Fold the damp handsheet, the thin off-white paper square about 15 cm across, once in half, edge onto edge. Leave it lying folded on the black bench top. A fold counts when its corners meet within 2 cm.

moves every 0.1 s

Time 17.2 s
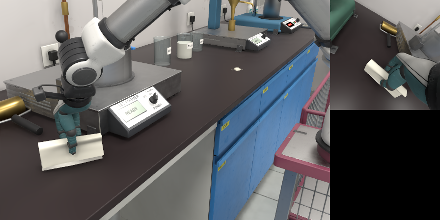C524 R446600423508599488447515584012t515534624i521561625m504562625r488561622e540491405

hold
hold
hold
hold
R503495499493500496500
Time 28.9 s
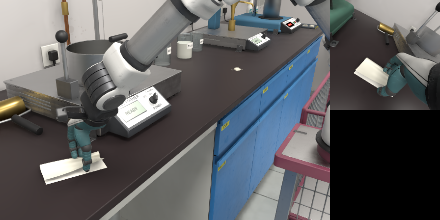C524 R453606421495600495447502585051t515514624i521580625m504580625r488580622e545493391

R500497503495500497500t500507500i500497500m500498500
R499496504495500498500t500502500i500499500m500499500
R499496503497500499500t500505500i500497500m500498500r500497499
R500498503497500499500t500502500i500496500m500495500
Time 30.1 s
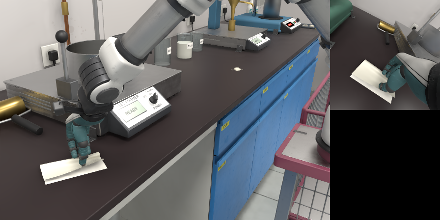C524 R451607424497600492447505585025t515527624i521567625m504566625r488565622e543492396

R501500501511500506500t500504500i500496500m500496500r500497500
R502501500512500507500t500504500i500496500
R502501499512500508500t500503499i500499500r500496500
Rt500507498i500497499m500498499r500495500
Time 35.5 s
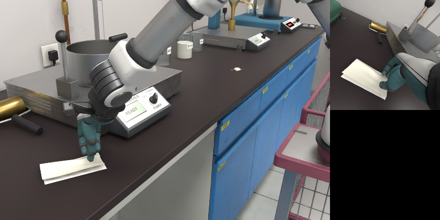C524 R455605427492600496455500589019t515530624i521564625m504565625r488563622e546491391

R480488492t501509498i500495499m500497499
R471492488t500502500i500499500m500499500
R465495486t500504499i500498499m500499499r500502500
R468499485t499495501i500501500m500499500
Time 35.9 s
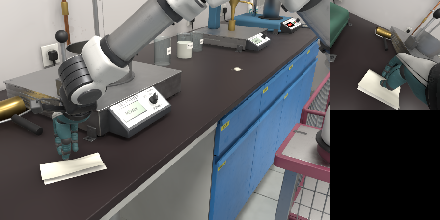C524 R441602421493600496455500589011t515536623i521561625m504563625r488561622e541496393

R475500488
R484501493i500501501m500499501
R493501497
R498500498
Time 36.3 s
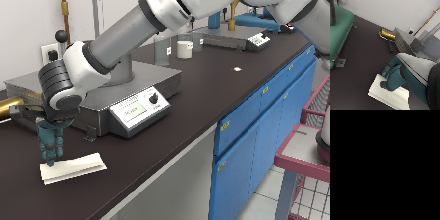C524 R435604418492600496455500589015t515532624i521562626m504562626r488562622e536501393

hold
hold
hold
R502502500502499501500
R502507499503498502500
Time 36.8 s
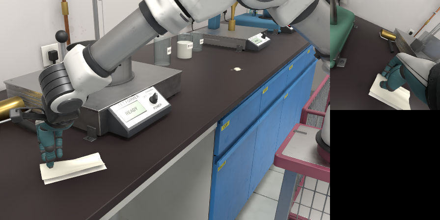C524 R435605417492600498454498589015t515532624i521562626m504562626r488562622e536502392

R502509499
R501508500
R501508501
R501507500
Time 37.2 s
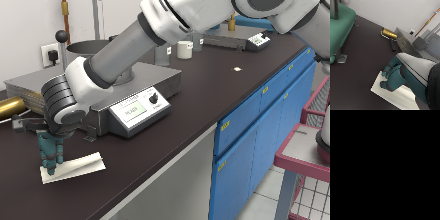C524 R435609418491600499453497588015t515532624i521562626m504561625r488562622e535505390

hold
hold
R502497500m500501500
R502492500
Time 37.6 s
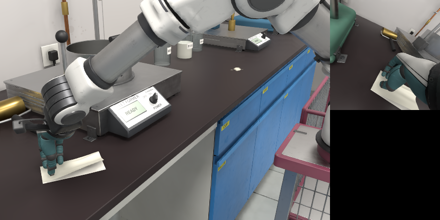C524 R435609417491600499453497588015t515531624i521562626m504562625r488562622e535505390

R501485500
R501481500
R502486501
hold
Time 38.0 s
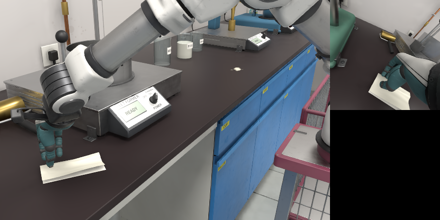C524 R435603417491600499453497588015t515531624i521562626m504562625r488562622e537502391

R501498500
hold
R501498500
hold
R501495500t500498500i500503500m500502500r500503500
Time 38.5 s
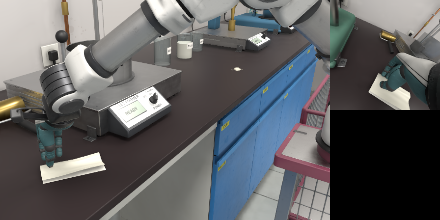C524 R435603417491600499453497588016t515531624i521562626m504562625r488562622e537502391

R501490500
R502482499501499499500t500491500i500509500m500509500r500509500
R503475497501498498500r500508500
R506469492500498497500t501490500i500510500m500510500r500510500
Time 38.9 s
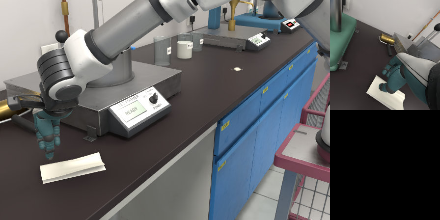C524 R436595416493600499452497588032t514523624i521570626m504570625r488571622e539499392

R509463487500498497500t501487500i500512500m500512500r500512500e512482508
R513463480500497497500t500491500i500509500m500509500r500509500
R517469475500497496500t500489500i500510500m500510500r500510500
R517476473500498497500
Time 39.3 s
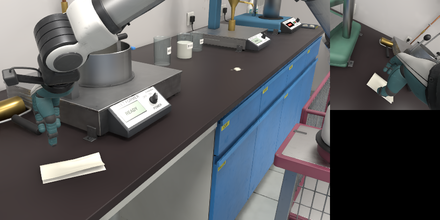C524 R442581407498600499448500586056t515511624i521582626m504583625r488583622e546490393

R516482474500498497500
R514488479m500502500
R511492485
R507496492
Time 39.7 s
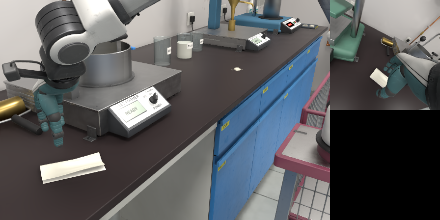C524 R447577399500600499447501585062t515508624i521585626m504585625r488586622e551487391

hold
hold
R501497500
hold
hold
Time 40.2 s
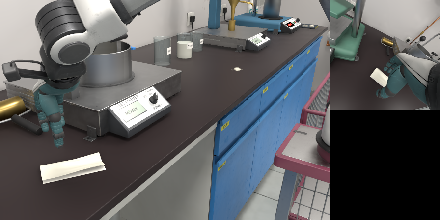C524 R447577398500600499447501585062t515508624i521585626m504586625r488586622e551487391

hold
hold
hold
hold
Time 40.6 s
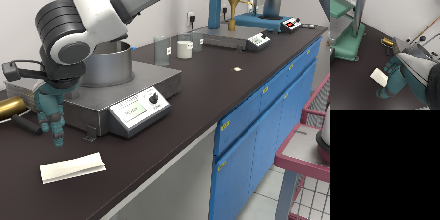C524 R447577398500600499447501585062t515508624i521585626m504586625r488586622e551487391

hold
hold
hold
hold
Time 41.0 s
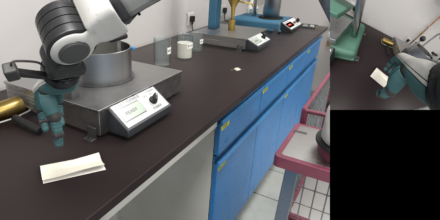C524 R447577398500600499447501585062t515508624i521585626m504586625r488586622e551487391

done
